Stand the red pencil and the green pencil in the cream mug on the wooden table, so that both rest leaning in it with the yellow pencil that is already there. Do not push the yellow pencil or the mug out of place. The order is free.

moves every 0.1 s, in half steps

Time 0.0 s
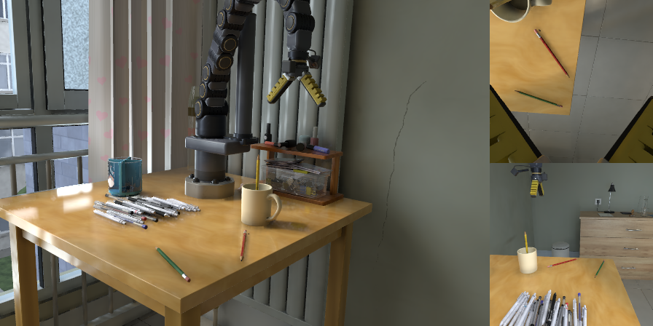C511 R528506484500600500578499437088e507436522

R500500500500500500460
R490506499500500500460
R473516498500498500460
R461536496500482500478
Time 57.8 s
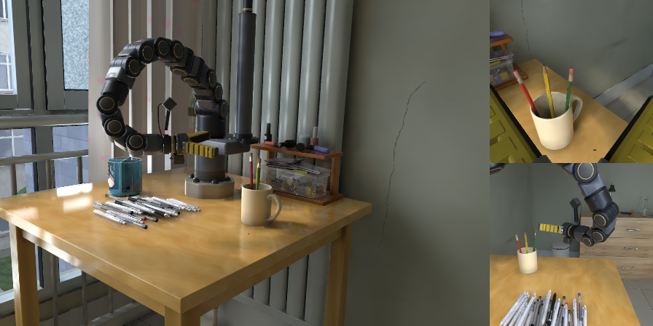C511 R482531490597498523523515404088e429490498

hold
hold
hold
hold
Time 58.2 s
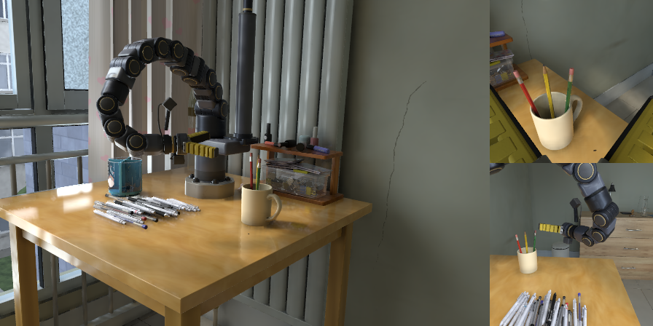C511 R482531490597498523523515404088e430490498

hold
hold
hold
hold
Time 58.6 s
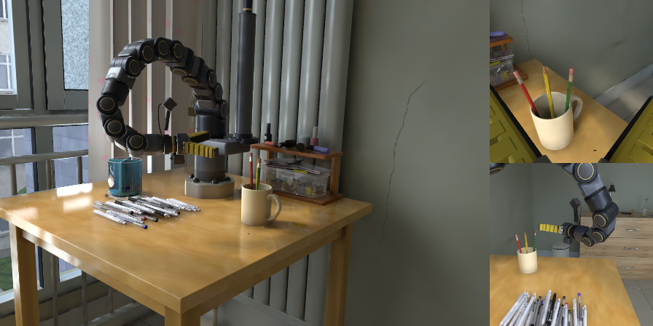C511 R482531490597498523523515404088e430490498

done
